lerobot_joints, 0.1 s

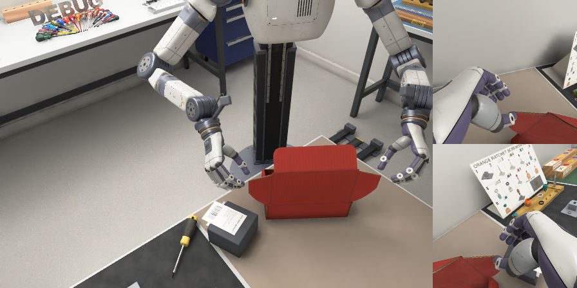R joints 12 47 -26 110 28 -40 87, 582 -218 204, 36 68 -64, 88 -47 0, 30, tips 15 24 124, 21 69 125, 4 69 126, -12 70 122, -27 72 110. L joints 17 34 -23 103 36 -44 65, 609 164 203, 27 -72 -64, -94 -35 0, 30, tips 15 -24 125, 21 -70 125, 4 -69 125, -12 -70 122, -27 -71 110. Torso joints 716. Base. Camera 1159 -273 864, -74 -1 -68, 6 100 -7
{"right_j1.pos": 12.0, "right_j2.pos": 46.9, "right_j3.pos": -26.0, "right_j4.pos": 109.9, "right_j5.pos": 27.5, "right_j6.pos": -39.6, "right_j7.pos": 86.6, "right_grip.pos": 31, "right_thumb_x.pos": 15.0, "right_thumb_y.pos": 24.4, "right_thumb_z.pos": 124.1, "right_index_x.pos": 20.9, "right_index_y.pos": 69.2, "right_index_z.pos": 125.3, "right_middle_x.pos": 3.7, "right_middle_y.pos": 69.3, "right_middle_z.pos": 125.5, "right_ring_x.pos": -12.4, "right_ring_y.pos": 69.9, "right_ring_z.pos": 121.5, "right_little_x.pos": -27.3, "right_little_y.pos": 71.6, "right_little_z.pos": 109.6, "left_j1.pos": 16.5, "left_j2.pos": 33.7, "left_j3.pos": -22.6, "left_j4.pos": 103.1, "left_j5.pos": 36.3, "left_j6.pos": -44.4, "left_j7.pos": 65.4, "left_grip.pos": 31, "left_thumb_x.pos": 15.0, "left_thumb_y.pos": -24.3, "left_thumb_z.pos": 124.6, "left_index_x.pos": 21.0, "left_index_y.pos": -69.5, "left_index_z.pos": 125.1, "left_middle_x.pos": 4.2, "left_middle_y.pos": -69.5, "left_middle_z.pos": 125.4, "left_ring_x.pos": -12.2, "left_ring_y.pos": -70.0, "left_ring_z.pos": 121.7, "left_little_x.pos": -27.1, "left_little_y.pos": -71.3, "left_little_z.pos": 109.6, "t1.pos": 715.9, "forward.pos": 0.0, "left.pos": 0.0, "turn_left.pos": 0.0}

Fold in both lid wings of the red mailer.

{"right_j1.pos": 11.9, "right_j2.pos": 44.7, "right_j3.pos": -26.6, "right_j4.pos": 109.2, "right_j5.pos": 25.4, "right_j6.pos": -39.8, "right_j7.pos": 86.6, "right_grip.pos": 30, "right_thumb_x.pos": 15.0, "right_thumb_y.pos": 25.4, "right_thumb_z.pos": 124.1, "right_index_x.pos": 20.9, "right_index_y.pos": 68.2, "right_index_z.pos": 125.3, "right_middle_x.pos": 3.7, "right_middle_y.pos": 68.3, "right_middle_z.pos": 125.5, "right_ring_x.pos": -12.4, "right_ring_y.pos": 67.9, "right_ring_z.pos": 121.6, "right_little_x.pos": -27.3, "right_little_y.pos": 69.6, "right_little_z.pos": 109.7, "left_j1.pos": 16.1, "left_j2.pos": 32.0, "left_j3.pos": -23.3, "left_j4.pos": 102.4, "left_j5.pos": 34.3, "left_j6.pos": -44.0, "left_j7.pos": 65.7, "left_grip.pos": 29, "left_thumb_x.pos": 15.0, "left_thumb_y.pos": -27.3, "left_thumb_z.pos": 123.6, "left_index_x.pos": 20.9, "left_index_y.pos": -69.6, "left_index_z.pos": 125.1, "left_middle_x.pos": 4.2, "left_middle_y.pos": -68.5, "left_middle_z.pos": 124.4, "left_ring_x.pos": -12.2, "left_ring_y.pos": -68.0, "left_ring_z.pos": 121.7, "left_little_x.pos": -27.1, "left_little_y.pos": -71.0, "left_little_z.pos": 109.5, "t1.pos": 715.7, "forward.pos": 0.0, "left.pos": -0.1, "turn_left.pos": 0.0}
